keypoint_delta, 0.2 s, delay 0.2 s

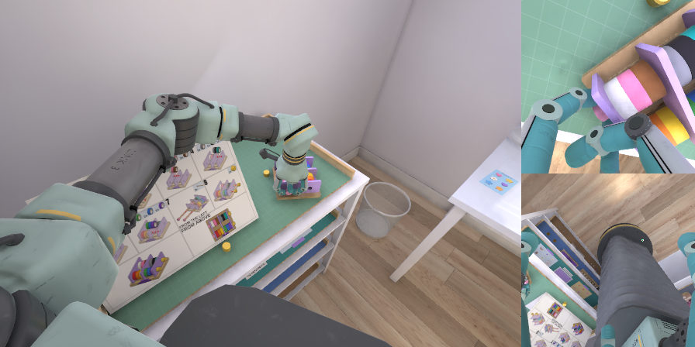R 422 149 81, 0 100 0, -47 0 -88, 142, tips 0 -82 147, 71 41 147, -71 41 147. L 85 581 499, 0 99 12, -1 -12 99, 26, tips 0 -29 102, 16 -8 147, -16 -6 147. Base. Head 22 46. Camera 634, 0 72 70, 100 0 0

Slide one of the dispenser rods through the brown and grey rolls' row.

R500500500500500500500500500i500500500m500500500 L500500500500498521500503479i514493498m486492498 B500500500
